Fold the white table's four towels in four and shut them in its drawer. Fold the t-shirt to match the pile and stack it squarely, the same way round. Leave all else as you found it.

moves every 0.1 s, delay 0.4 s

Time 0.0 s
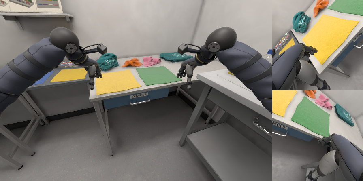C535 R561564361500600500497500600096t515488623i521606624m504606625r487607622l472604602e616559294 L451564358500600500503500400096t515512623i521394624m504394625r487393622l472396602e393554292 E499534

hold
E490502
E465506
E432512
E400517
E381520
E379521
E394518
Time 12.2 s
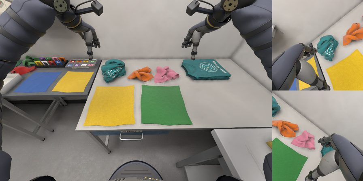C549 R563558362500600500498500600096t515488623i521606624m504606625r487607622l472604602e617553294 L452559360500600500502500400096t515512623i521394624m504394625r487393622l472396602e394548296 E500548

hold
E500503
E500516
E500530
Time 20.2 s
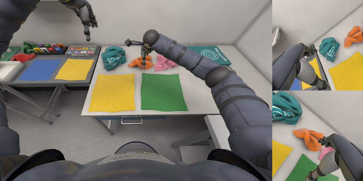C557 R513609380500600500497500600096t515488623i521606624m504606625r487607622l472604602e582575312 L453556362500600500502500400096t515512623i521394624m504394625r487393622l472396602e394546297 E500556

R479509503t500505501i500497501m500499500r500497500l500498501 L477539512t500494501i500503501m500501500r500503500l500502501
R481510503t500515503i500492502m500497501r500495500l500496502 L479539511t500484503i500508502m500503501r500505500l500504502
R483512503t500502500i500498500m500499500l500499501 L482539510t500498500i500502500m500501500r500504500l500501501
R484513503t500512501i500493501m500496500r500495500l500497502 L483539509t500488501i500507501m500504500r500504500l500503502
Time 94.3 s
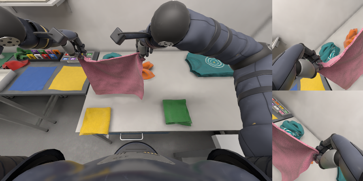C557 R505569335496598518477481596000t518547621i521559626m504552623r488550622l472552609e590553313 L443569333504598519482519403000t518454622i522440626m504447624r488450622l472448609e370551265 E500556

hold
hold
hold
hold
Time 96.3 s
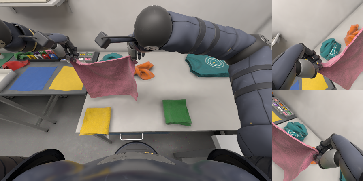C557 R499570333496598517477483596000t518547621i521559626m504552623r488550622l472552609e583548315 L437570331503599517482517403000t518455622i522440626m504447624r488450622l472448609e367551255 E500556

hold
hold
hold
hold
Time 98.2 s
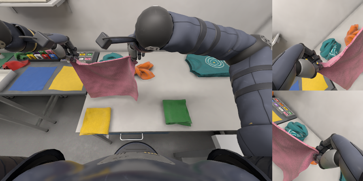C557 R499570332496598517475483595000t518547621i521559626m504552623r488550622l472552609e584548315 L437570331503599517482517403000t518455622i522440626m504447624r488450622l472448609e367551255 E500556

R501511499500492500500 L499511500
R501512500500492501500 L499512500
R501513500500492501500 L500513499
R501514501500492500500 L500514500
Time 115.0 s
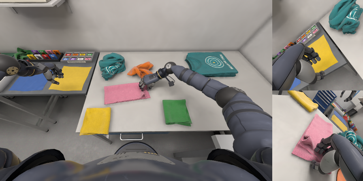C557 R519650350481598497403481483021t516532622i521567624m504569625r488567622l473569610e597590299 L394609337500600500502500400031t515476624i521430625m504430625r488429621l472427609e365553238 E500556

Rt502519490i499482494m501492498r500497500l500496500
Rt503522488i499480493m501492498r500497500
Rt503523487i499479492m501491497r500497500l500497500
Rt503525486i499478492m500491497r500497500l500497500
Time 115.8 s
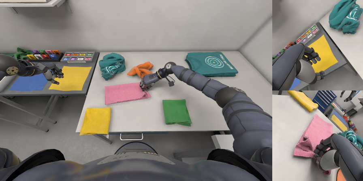C557 R519650350481598497403481484000t517546619i521561624m505559623r488559622l472561610e597590299 L394609337500600500502500400031t515476624i521430625m504430625r488429621l472427609e364553238 E500556

Rt502516490i492485493m500493497r500497500l500497500
R501500500t502506497i496494498m500496499r500497500l500497500
Rt498475515i497510506m500505505r500497500l500496500
Rt498477515i497508506m500503505r500495500l500494499
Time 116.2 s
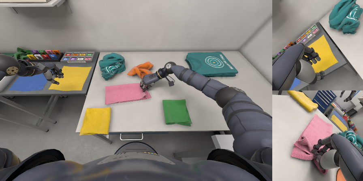C557 R518650350481598497403481484000t518557615i527552623m504553622r488556622l472558610e597590299 L394609337500600500502500400031t515476624i521430625m504430625r488429621l472427609e365553238 E500556

Rt500479513i499505504m500501504r500495500
Rt501482511i499500502m500498502
Rt501483509i499496500m500497501
Rt501484508i499495499
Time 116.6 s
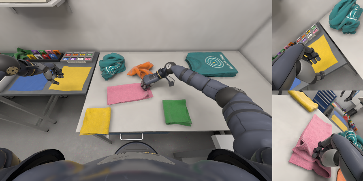C557 R519650350481598496403481484000t515565612i523546621m504548621r488552622l472554610e597590299 L394609337500600500502500400031t515476624i521430625m504430625r488429621l472427609e364553238 E500556

Rt503497501i498487495m501494497
Rt505514492i496477490m502489494
R500502499t507524483i495471485m503486491
R501499500t506523485i495473486m502487492
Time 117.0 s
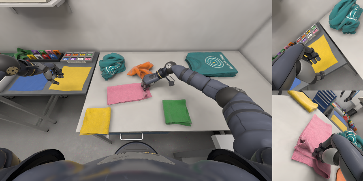C557 R519649351481598497403481484000t513563618i523554627m503549626r488547622l472549609e598590299 L394609337500600500502500400031t515476624i521430625m504430625r488429621l472427609e364553238 E500556

R501496500t506522485
R500492500
R499489500
R500488500
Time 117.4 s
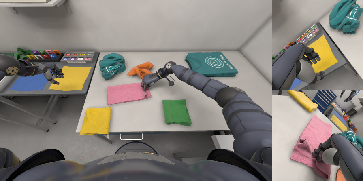C557 R519649350481598497403481484000t514564617i523551626m504547625r488547622l472549609e598590299 L394609337500600500502500400031t515476624i521430625m504430625r488429621l472427609e365553238 E500556

R500489500m501492496
R500492500
R500496500
hold
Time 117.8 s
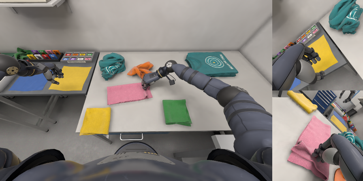C557 R519645350481598497403481484000t514565617i522550626m504543622r488547622l472549609e599588299 L394609337500600500502500400031t515476624i521430625m504430625r488429621l472427609e364553238 E500556

Rt501479508i499500500m500508503r500504500l500504500
Ri499500499m499508502
Rt500479508
Rt500482508i499496497
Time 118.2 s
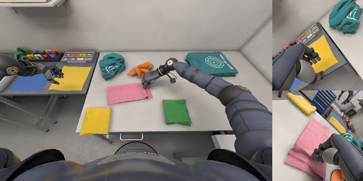C557 R519643350481598497403481484000t514565617i522550626m504543623r488547622l472549609e599588299 L394609337500600500502500400031t515476624i521430625m504430625r488429621l472427609e364553238 E500556

Rt500488506i500495496m499506502
Rt500485507i500497497m499507503
Rt499478508i501502499m498508503
Rt498478508i501503500
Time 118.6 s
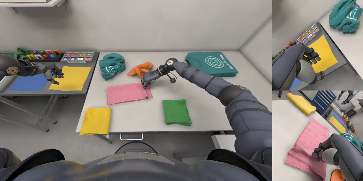C557 R519643350481598497403481484000t514563617i523551625m504543621r488551622l472553609e599588299 L394609337500600500502500400031t515476624i521430625m504430625r488429621l472427609e364553238 E500556

Rt498479507i501503499
Rt498484505i501502500m499505502
Rt497485505
Ri502499500
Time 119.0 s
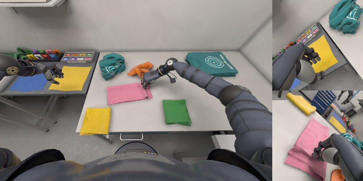C557 R519643350481598497403481484000t514563618i523549622m504545622r488551622l472553609e599588299 L394609337500600500502500400031t515476624i521430625m504430625r488429621l472427609e364553238 E500556

R503500502t497482506i502500499m499508502r500503500l500503501
R506500504t496480506i502506502
R507500505t496472506i502516502m499515502r499514501l500512500
R507499505t496469505i501526502m498520501r500518501l500518500
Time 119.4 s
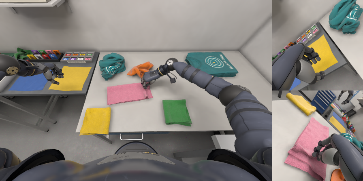C557 R519643350481598497403481484000t514559619i524549621m503546622r488551622l472553609e599588299 L394609337500600500502500400031t515476624i521430625m504430625r488429621l472427609e364553238 E500556

Rt496464505i501525502m498521502r499520500l500519500
Rt499480500i499516501m500518501r501512499l500513500
Rt501490499i498507501m500511501l501508499
Rt502497499i498502501r501503499
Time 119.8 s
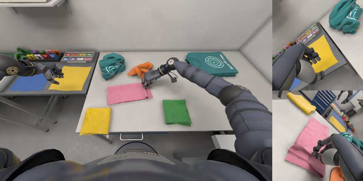C557 R521643352481598496403481484000t514551622i526552621m503551622r487556622l472557610e599588299 L394609337500600500502500400031t515476624i521430625m504430625r488429621l472427609e364553238 E500556

Rt502499499i497500501m501501501
Rt502500499
Rm502499500
R501501500
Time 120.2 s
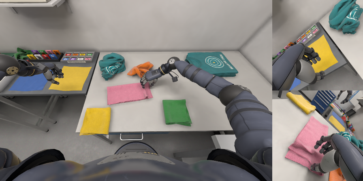C557 R522643353481598497403481484044t511517626i526577623m502576624r488575622l472577609e599587299 L394609337500600500502500400031t515476624i521430625m504430625r488429621l472427609e365553238 E500556

R501503500t501500500i499499501m501500500
R500505500
R499508500
R500510500t501501499i499500500m500499500
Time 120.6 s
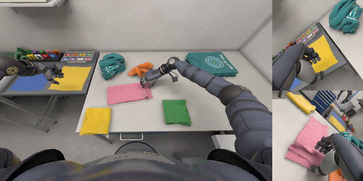C557 R522643352481598497403481484045t513517625i523577624m503577625r488577621l473579609e599587299 L394609337500600500502500400031t515476624i521430625m504430625r488429621l472427609e364553238 E500556

R500511500i499500500
R500511500
R500509500
R500506500
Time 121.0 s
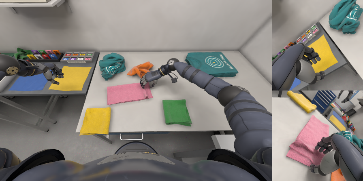C557 R522646352481598496403481484045t514517625i522576625m504577625r488577621l473579609e599588299 L394609337500600500502500400031t515476624i521430625m504430625r488429621l472427609e364553238 E500556

hold
hold
hold
R501503500t500505500i500497500m500499500r500494500l500494500
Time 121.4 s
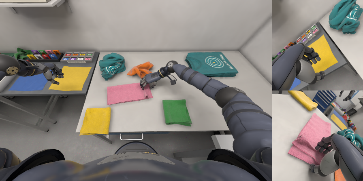C557 R522649353481598496403481484043t515518624i521576625m504576625r488577621l473579609e597591299 L394609337500600500502500400031t515476624i521430625m504430625r488429621l472427609e364553238 E500556

R501503500500500502500t501518497i500491499m500496500
R500503500500500503500t503533490i500483496m500491498
R500503500499500503500t504541483i499477493m500487496r500496500l500497500
R501500500499500503500i499480494m501487497r500495500l500495500
R501500499500500504500t503519491i499483495m501490498r500494500l500494500
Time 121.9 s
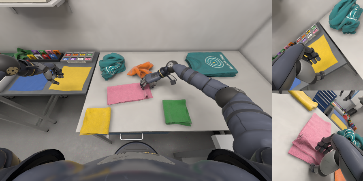C557 R522649353481598497403481484041t515520624i521575625m504576625r488574621l473576609e597591299 L394609337500600500502500400031t515476624i521430625m504430625r488429621l472427609e364553238 E500556

R501501500500500504500t503517492i500482495r500494500l500494500
R501501500499500504500t503519491i500481494m500492498r500494500l500494500
R501501500499500504500i500480494m500491498r500495500l500495500
R501501500499499504500t502520490i499479493m500491498r500496500l500496500
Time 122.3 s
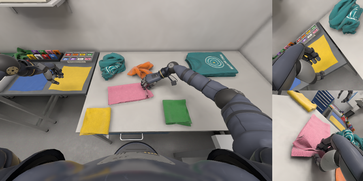C557 R522650353476597496404475484003t517546617i520564624m504564623r488567621l473569609e597592298 L394609337500600500502500400031t515476624i521430625m504430625r488429621l472427609e365553238 E500556

R501501500499499505500t503522488i499477492m500490497r500497500l500497500
R501501500499500505500t503524487i498476491m500489497r500497500l500496500
R501501499499500505500t503525486i498475490m501489496r500497500
R501502499499500506500t503526485i498474490m501489496r500497500l500497500
